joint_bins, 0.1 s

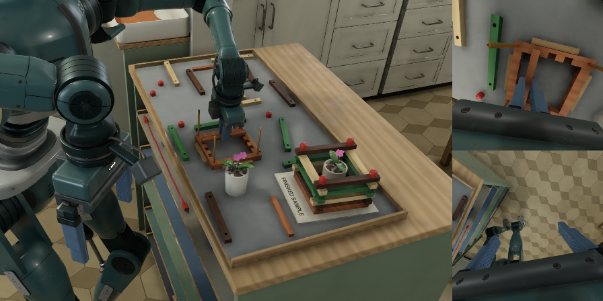R joints -14 129 20 117 -54 76 -145, 367 -311 290, 0 0 -100, 0 -100 0, 110. L joints 76 59 -97 118 -105 89 -79, 357 274 48, -10 18 -98, 63 -75 -20, 11. Torso joints 435. Base. Camera 651 -709 781, -22 76 -61, 95 31 5

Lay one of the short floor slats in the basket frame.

128 128 128 128 127 127 128 255 132 128 122 128 129 125 129 0 129 128 128 128
